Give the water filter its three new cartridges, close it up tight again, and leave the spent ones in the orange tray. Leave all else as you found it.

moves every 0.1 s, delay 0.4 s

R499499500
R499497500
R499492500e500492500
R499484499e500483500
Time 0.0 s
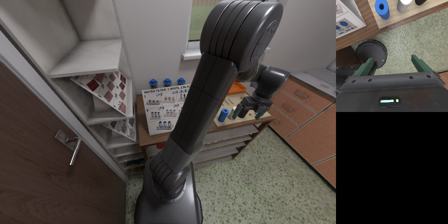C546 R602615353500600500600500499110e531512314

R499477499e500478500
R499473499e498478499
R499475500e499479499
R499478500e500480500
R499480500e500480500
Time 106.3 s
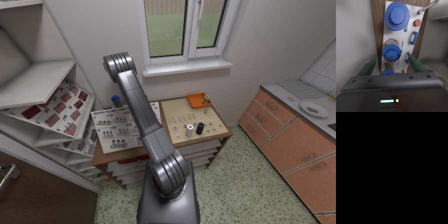C546 R418640440500600500529500404095e453549359

R502501499500501500500
R502511500500508500500
R501524500500514500500
R501534500500511500500
R501538499
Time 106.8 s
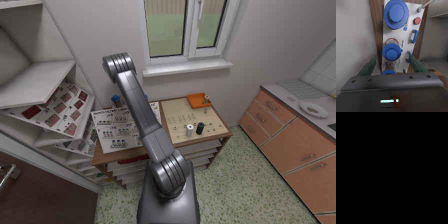C546 R417640440500600500528500404095e452549360

R501532499
R501522499
R501510499
hold
hold
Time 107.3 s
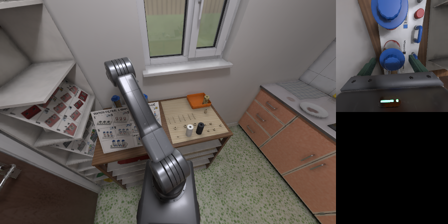C546 R418656440501600500514499401095e450555363

R501498499501500501460
R501499499500500501460
R501499499500500500460
hold
R501499499500500500460
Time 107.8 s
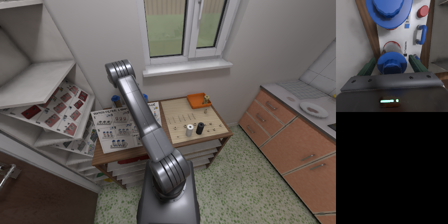C546 R418660440500600500514500401095e449558364

R501499499500500500460
R501498499500497500490
R501498499500485500490
R501498499500471500490
R501498499500459500500
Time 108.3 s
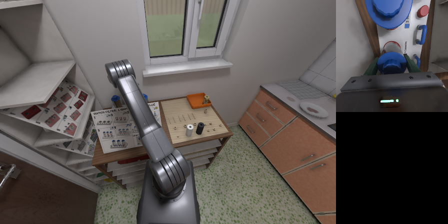C546 R418660440500600500514500401071e449558364

R501498499500452500500
R501498499500450500500
R501498499500450500500
R501498499500450500500
R501498499500450500500
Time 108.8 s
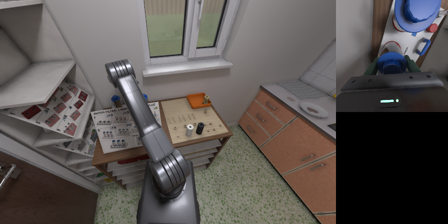C546 R418660440500600500558500419071e449558364

R501498499500449500500
R501498499500449500500
R501498499500450500500
R501498499500450500500
R501498499500450500500
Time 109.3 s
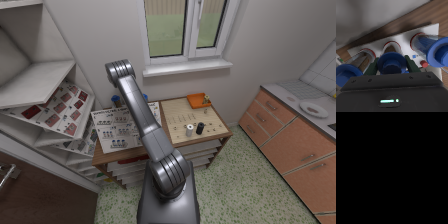C546 R418660440500600500600500501071e449558364

R502498499500450500500
R502498499500450500500
R502499499500450500500
R502499499500450500500
R502499499500450500500
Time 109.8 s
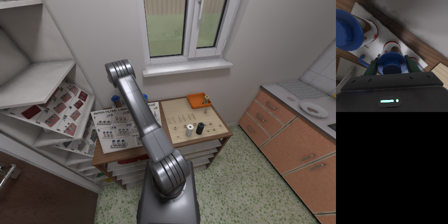C546 R418660440500600500549500587071e449558364

R502499499500450500500
R502499499500450500500
R502499499500450500500
R502499499500451500500
R502499499500459500500
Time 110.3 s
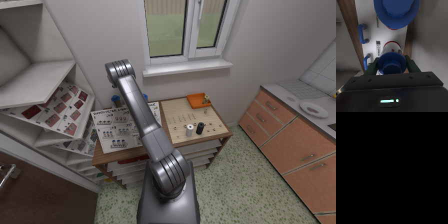C546 R418660440500600500458500591071e450558364

R502499499500470500514
R502499499500484500510
R502499499500495500500
R502499499500499500500
R501499499
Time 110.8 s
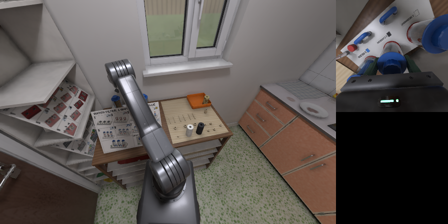C546 R418660440500600500405500532071e450557364

hold
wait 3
R501499499500516500500
R501499499500533500500
R501499499500544500500
R501499499500550500500
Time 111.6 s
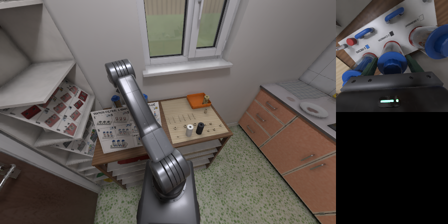C546 R418660440500600500404500528081e449557364

R500499499500553500500
R500499499500554500500
R501499499500553500500
R501498499500553500500
R501498499500554500500
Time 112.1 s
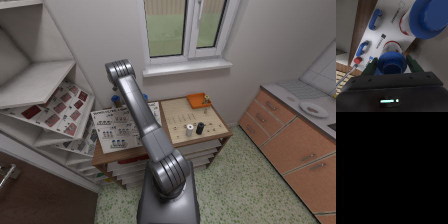C546 R418660440500600500438500578081e449558364

R501499499500554500500
R501499499500553500500
R501499499500553500500
R501499499500554500500
R501499499500554500500
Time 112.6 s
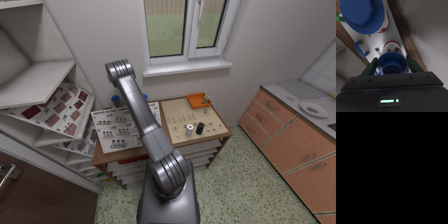C546 R418660440500600500543500590081e449558364

R500498499500553500500
R500498499500553500500
R501499499500553500500
R501499499500554500500
R501499499501554500500
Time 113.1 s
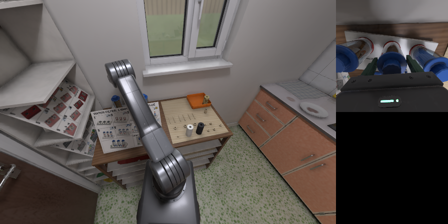C546 R418660440500600500599500511081e449558364

R501499499501553500500
R501499499500553501500
R501499499500554501500
R501498499500554500500
R500498499500552500500
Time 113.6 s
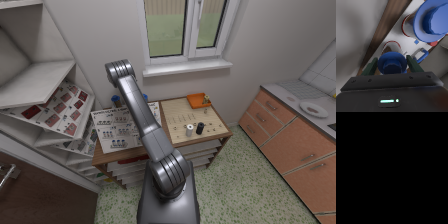C546 R417660440500600500569500428081e449558364

R501499499500543500500
R501499499500532500500
R501499499500518500500
hold
hold
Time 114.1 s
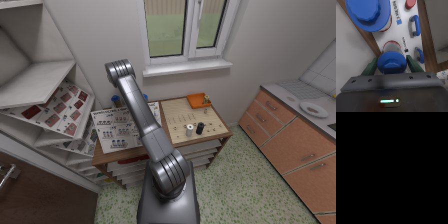C546 R417659440500600500468500405081e449557364

R501499499501499500460
R501499499501500500460
R501499499500500500460
R501499499500500500460
R501499499500497500490
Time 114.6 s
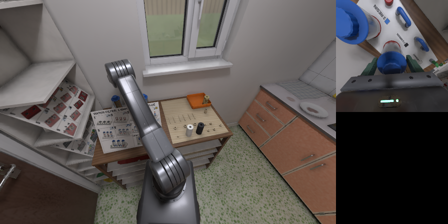C546 R417660440500600500448500415081e449557364

R501499499500484500490
R501499499500469500490
R501499499500457500500
R501499499500450500500
R501499499500447500500
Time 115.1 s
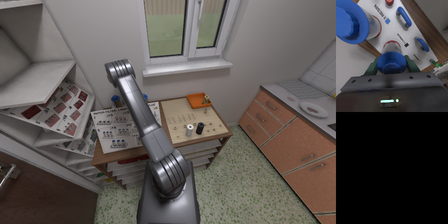C546 R417660440500600500449500414070e449557364

R501499499500446500500
R501499499500446500500
R501498499500447500500
R501498499500447500500
R501498499500446500500
